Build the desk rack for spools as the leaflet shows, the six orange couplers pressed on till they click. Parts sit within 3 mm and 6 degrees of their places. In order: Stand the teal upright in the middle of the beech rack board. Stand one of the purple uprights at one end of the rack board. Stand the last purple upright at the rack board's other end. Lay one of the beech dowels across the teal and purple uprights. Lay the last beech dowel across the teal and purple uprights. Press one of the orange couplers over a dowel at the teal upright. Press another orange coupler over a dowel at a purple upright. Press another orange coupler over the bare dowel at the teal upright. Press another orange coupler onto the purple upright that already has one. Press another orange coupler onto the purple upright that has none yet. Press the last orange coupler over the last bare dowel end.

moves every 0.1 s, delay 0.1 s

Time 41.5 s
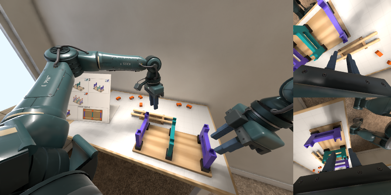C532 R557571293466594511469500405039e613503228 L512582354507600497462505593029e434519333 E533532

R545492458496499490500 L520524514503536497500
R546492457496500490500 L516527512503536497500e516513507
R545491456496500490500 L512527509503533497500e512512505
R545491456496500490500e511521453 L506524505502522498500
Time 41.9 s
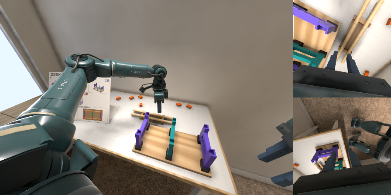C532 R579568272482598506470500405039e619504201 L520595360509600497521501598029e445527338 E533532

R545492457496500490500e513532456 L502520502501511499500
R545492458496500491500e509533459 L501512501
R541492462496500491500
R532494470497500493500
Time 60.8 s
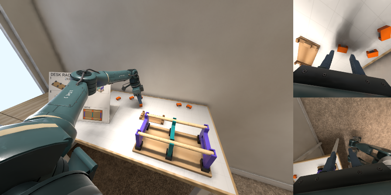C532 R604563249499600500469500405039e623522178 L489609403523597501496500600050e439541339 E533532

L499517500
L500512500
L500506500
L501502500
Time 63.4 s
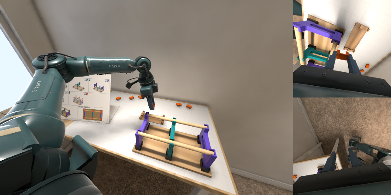C532 R604563249499600500469500405039e623522178 L511580346522598496519499598034e425524331 E533532

L520497446499505500500e514491503
L520498446499505500500e518489503
L520498447500505500500e523487503
L520500448500505500500e527486503
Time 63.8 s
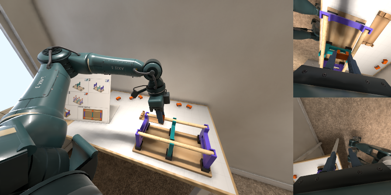C532 R604563249499600500469500405039e623522178 L519579326521598495525500597034e430520332 E533532

L518504454499505500500e528488503
L513508468499503499500
L507511482
L502508493
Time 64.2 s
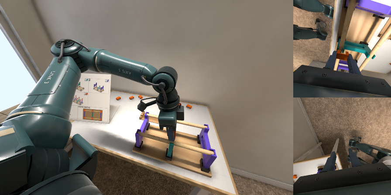C532 R604563249499600500469500405039e623522178 L525581308521597493530500595034e443515334 E533532

hold
hold
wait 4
L500504500
L500508500
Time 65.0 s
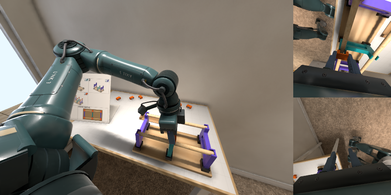C532 R604563249499600500469500405039e623522178 L526582307522597493530500595034e443516334 E533532

L500510499
L500509499
L500506500
hold
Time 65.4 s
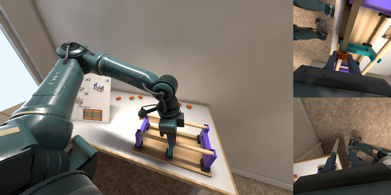C532 R604563249499600500469500405039e623522178 L526586307522597493530500595034e444517335 E533532

hold
hold
L500502500
L500505500
L499509500499500501500
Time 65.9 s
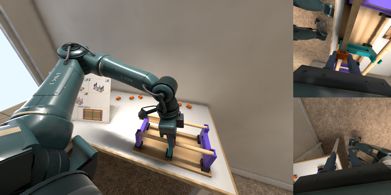C532 R604563249499600500469500405039e623522178 L526587307522597493530500595034e444517335 E533532

L499511500
L498516500499500502500
L497520499
L497521499
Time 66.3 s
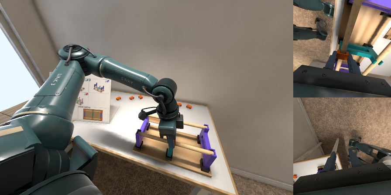C532 R604563249500600501469500405039e623522178 L526588308522597493530500595034e444519336 E533532

hold
hold
L498515500
L498510500
L499505500500500502500
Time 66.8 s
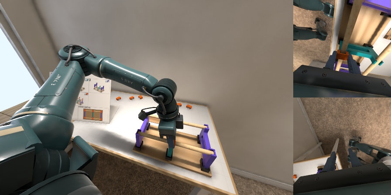C532 R604563249499600500469500405039e623522178 L526588307522597493530500595034e444519336 E533532

L500500500500500501500
L500498500
L500497500
L500497500
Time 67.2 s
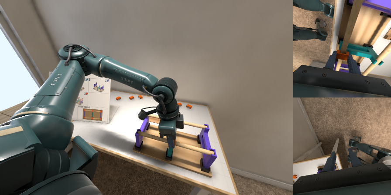C532 R604563249499600500469500405039e623522178 L526587307521597492530501595034e444518335 E533532

hold
hold
hold
hold
L500502501
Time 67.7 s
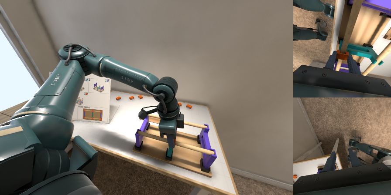C532 R604563249499600500469500405039e623522178 L526587307521597492530501595034e444518335 E533532

L500504500500500500511
hold
hold
hold
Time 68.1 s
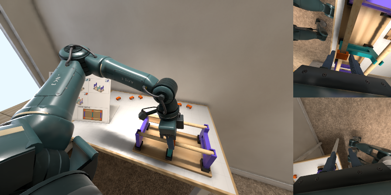C532 R604563249499600500469500405039e623522178 L526588307521597492530501595045e444519335 E533532

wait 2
L498489501e498492496
L495476502501500501500
L483467508501500503500
L468464515502500505500
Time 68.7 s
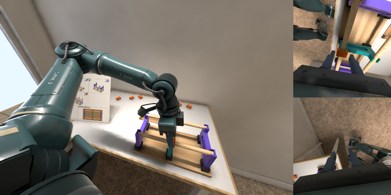C532 R604563249499600500469500405039e623522178 L525583308521598493530500595045e443516334 E533532

L456470520502500506500
L449477523502500507500
L446483525502500507500e455511484
L446487525502500507500e457513482
